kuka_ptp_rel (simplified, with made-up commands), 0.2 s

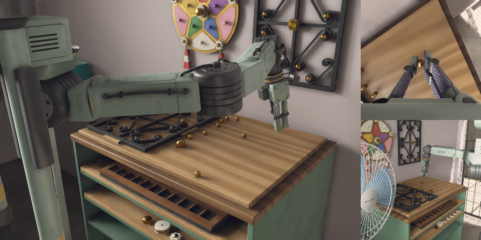R joints 64 94 -87 82 84 -84 -130, 822 -253 74, 22 -11 -97, -51 -86 -2, 13. Torso joints 617. Base. Camera -136 -697 477, 70 62 -36, 66 -75 -2

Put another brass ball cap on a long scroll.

PTP_REL {A1 5.37, A2 -1.02, A3 -0.76, A4 10.12, A5 -9.42, A6 7.40, A7 4.98}
GRIP(8.0)
